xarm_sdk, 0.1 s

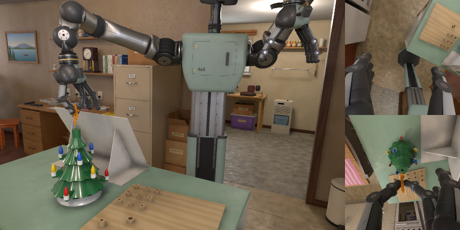R 540 -481 317, 5 10 -99, -89 45 -1, 1, tips 0 -10 144, 23 78 145, 0 8 146, -23 78 145. L 510 195 502, 0 0 -100, 0 -100 0, 126, tips 0 76 145, 23 -74 147, 0 -74 147, -23 -74 147. Base. Camera 1304 -83 471, -98 -9 -20, -9 100 2
right.set_servo_cartesian([539.8, -480.9, 317.4, -179.7, 6.3, -116.8])
right.set_gripper_position(7)
right.move_thumb(0.0, -10.4, 144.4)
right.move_index(23.0, 78.4, 144.7)
right.move_middle(0.0, 8.3, 146.1)
right.move_ring(-23.0, 77.7, 145.0)
left.set_servo_cartesian([510.4, 194.6, 501.5, -179.9, 0.1, 0.0])
left.set_gripper_position(850)
left.move_thumb(0.0, 75.7, 144.9)
left.move_index(23.0, -74.0, 146.6)
left.move_middle(0.0, -74.0, 146.6)
left.move_ring(-23.0, -74.0, 146.6)
base.move(0.0, 0.0, 0.0)

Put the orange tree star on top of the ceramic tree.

right.set_servo_cartesian([539.1, -480.8, 312.1, -181.3, 5.7, -116.9])
right.set_gripper_position(2)
right.move_thumb(0.0, -2.8, 141.4)
right.move_index(23.0, 78.0, 144.9)
right.move_middle(0.0, -4.1, 140.3)
right.move_ring(-23.0, 77.3, 145.2)
left.set_servo_cartesian([510.6, 194.7, 501.5, -180.0, 0.1, 0.0])
base.move(0.1, -0.1, 0.0)
